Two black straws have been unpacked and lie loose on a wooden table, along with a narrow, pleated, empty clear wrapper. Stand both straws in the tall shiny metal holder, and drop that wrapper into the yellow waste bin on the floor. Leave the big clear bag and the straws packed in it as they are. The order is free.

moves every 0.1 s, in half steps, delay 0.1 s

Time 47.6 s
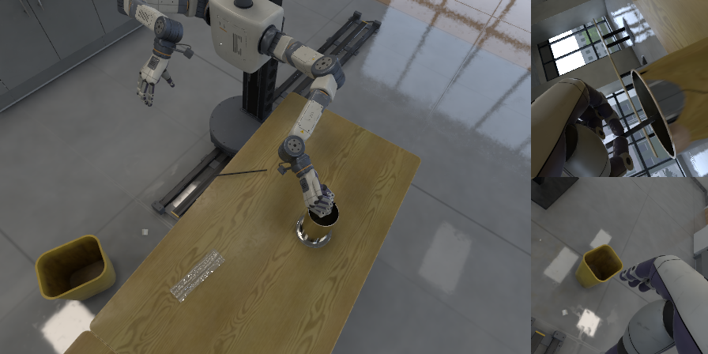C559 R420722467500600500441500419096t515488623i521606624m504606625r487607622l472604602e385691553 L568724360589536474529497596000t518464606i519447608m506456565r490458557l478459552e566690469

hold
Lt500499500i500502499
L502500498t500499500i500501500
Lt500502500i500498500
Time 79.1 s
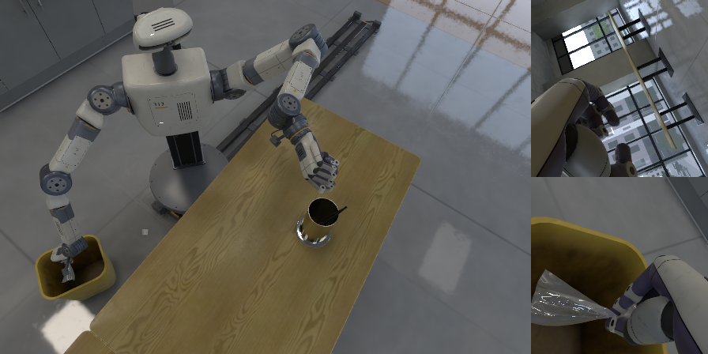C559 R301887359500600501400500501000t514538626i517550625m506545563r490543556l478542551e328769401 L558676357591531474528501596011t517472606i518434608m507457574r490459566l479461559e544665471

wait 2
R500502500498504498500
R500504500495510495500
R498508502491516490500
R496510501490520488500
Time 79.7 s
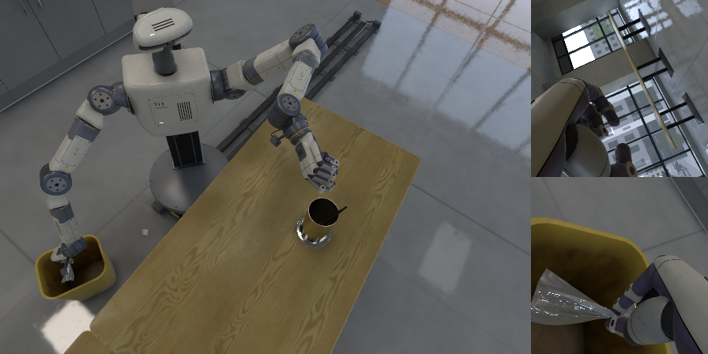C559 R302888358503600498400503505000t514538626i517550625m506545563r490543556l478542551e328769401 L558676357591531474528501596011t517472606i518434608m507457574r490459566l479461559e544665471

R498512502490524488500
R500512502488526486500
R500512502488526486500
R496512501488526486500
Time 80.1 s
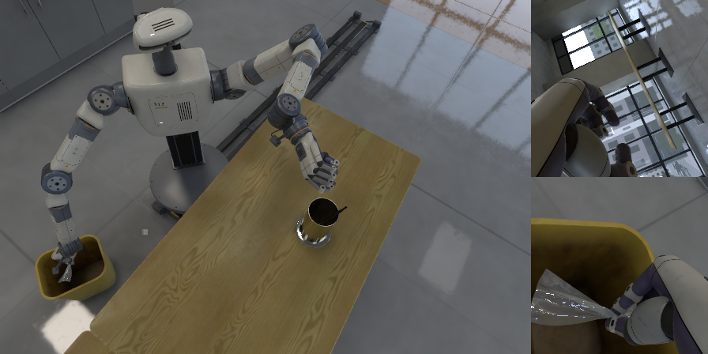C559 R301890359511599488403513523000t514538626i517550625m506545563r490543556l478542551e328771403 L558676357591531474528501596011t517472606i518434608m507457574r490459566l479461559e544665471

R500514502486526486500
R500514502488526486500
R498512502488526486500
R500512502488524488500
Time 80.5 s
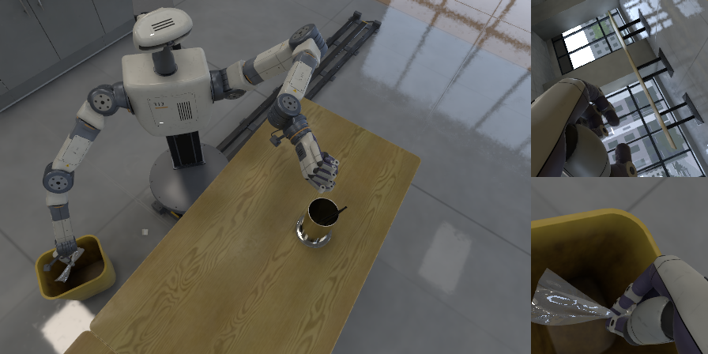C559 R301893358518596477412526539000t514538626i517550625m506545563r490543556l478542551e328773406 L558676357591531474528501596011t517472606i518434608m507457574r490459566l479461559e544665471

R498508502491518490500
R500506500495510493500
hold
R500500500500502500500
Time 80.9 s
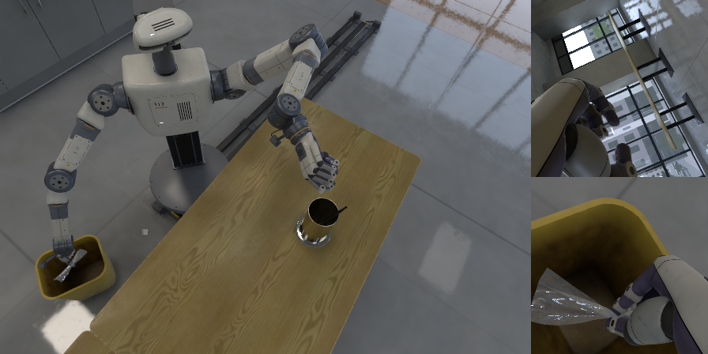C559 R301895358521593469419534547000t514538626i517550625m506545563r490543556l478542551e328775407 L558676357591531474528501596011t517472606i518434608m507457574r490459566l479461559e544665471

R500500500
hold
hold
hold
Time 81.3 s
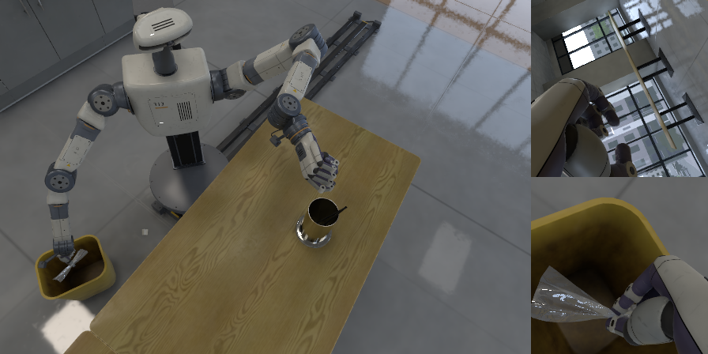C559 R301895358520593469419534548000t514538626i517550625m506545563r490543556l478542551e328775407 L558676357591531474528501596011t517472606i518434608m507457574r490459566l479461559e544665471

hold
hold
Ri504478490
Rt503513495i502491496m500500502r500499502l500499501
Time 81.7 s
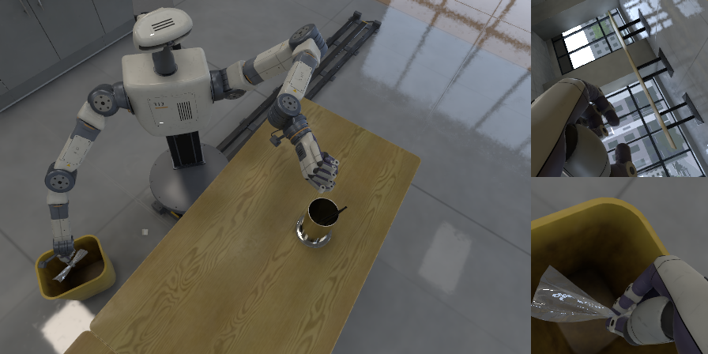C559 R301895358520593469419534548000t514538626i517550625m506545563r490543556l478542551e328775407 L558676357591531474528501596011t517472606i518434608m507457574r490459566l479461559e544665471

Rt502489500i499517502m500500506r500499504l500499502
Rt501473499i498530501m500497509r500499506l501498507
Rt501468499i498535499m500498508r500499505l501499505
Rt500479499i499522499m500499504r500500502
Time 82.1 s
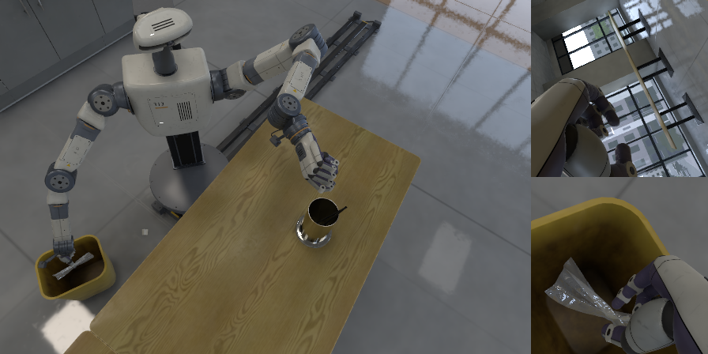C559 R301895358520593469419534548020t515522625i516571627m506543570r490541561l479540556e328775407 L558676357591531474528501596011t517472606i518434608m507457574r490459566l479461559e544665471

Rm500501503r500500502l500500502
hold
Rr500500502
Rr500500502l500500501
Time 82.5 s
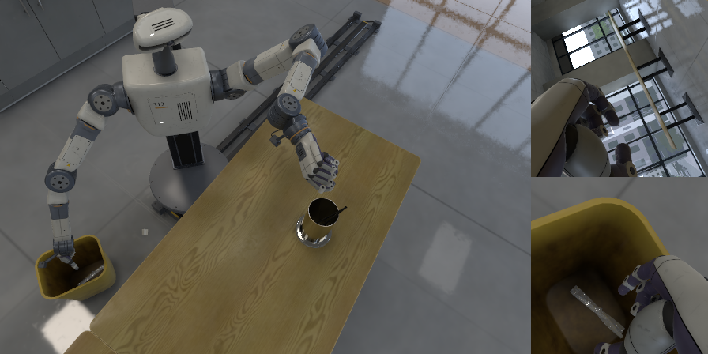C559 R301895358520593469419534548042t515508624i515586626m506543574r490541564l478540558e328775407 L558676357591531474528501596011t517472606i518434608m507457574r490459566l479461559e544665471

R500498500
R500488500r500499501l500499501
R500474500
R498454500
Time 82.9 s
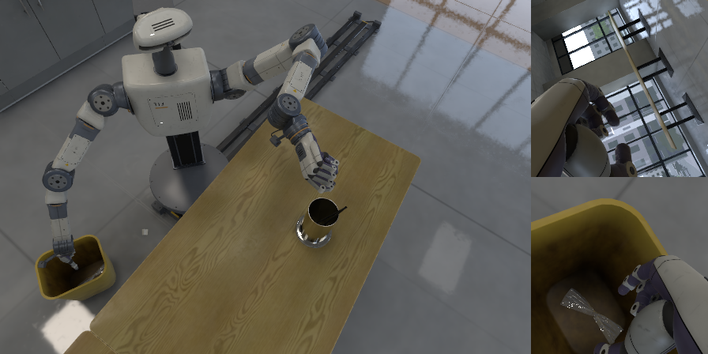C559 R301894358520593469419534548042t516508624i515586626m506543574r490541565l478539559e327774407 L558676357591531474528501596011t517472606i518434608m507457574r490459566l479461559e544665471

R500434500
R500416500
R500408500e440412508
R500412500
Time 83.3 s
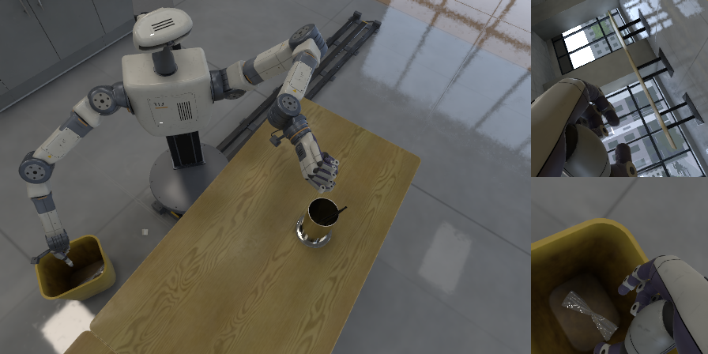C559 R301878358520593469419534548042t515508624i515586626m506543574r490540566l478539560e315760407 L558676357591531474528501596011t517472606i518434608m507457574r490459566l479461559e544665471

R500424502500500498500
R500446500
R500468500
R500486498
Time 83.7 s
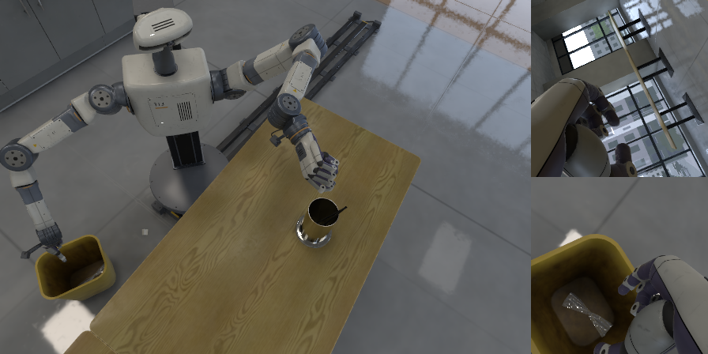C559 R301863358520593468419534548042t515508624i515586626m506543574r490540566l478539560e306746411 L558676357591531474528501596011t517472606i518434608m507457574r490459566l479461559e544665471

R498494500
hold
hold
hold
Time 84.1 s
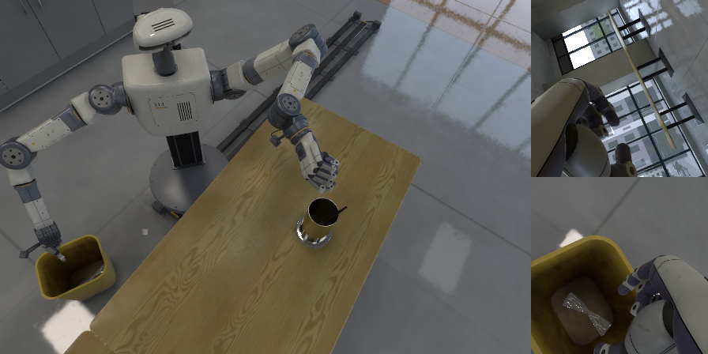C559 R301862358521593469419534548042t515508624i515586626m506543574r490540566l478539560e305745412 L558676357591531474528501596011t517472606i518434608m507457574r490459566l479461559e544665471

hold
hold
hold
hold
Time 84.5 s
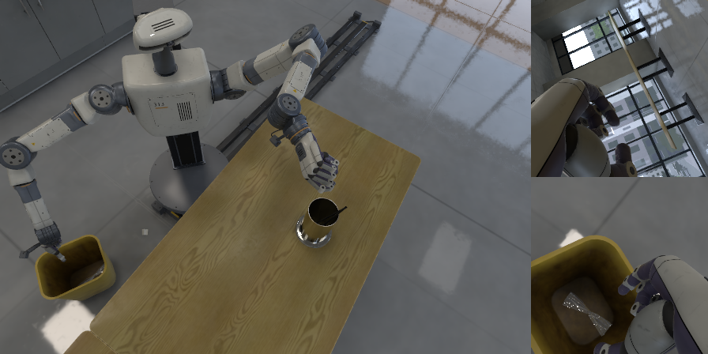C559 R301862358521593469419534548042t515508624i515586626m506543574r490540566l478539560e305745412 L558676357591531474528501596011t517472606i518434608m507457574r490459566l479461559e544665471

hold
hold
hold
hold
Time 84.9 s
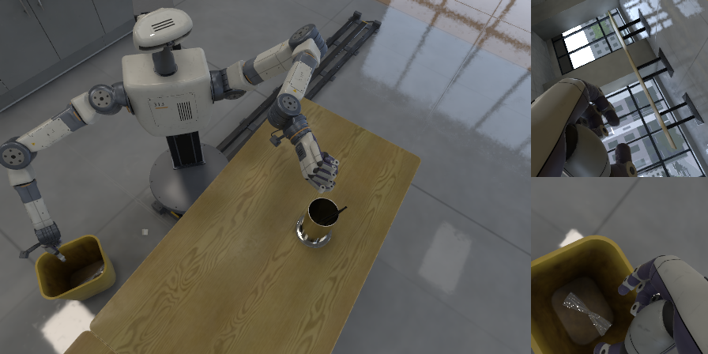C559 R301862358521593469419534548042t515508624i515586626m506543574r490540566l478539560e305745412 L558676357591531474528501596011t517472606i518434608m507457574r490459566l479461559e544665471

done
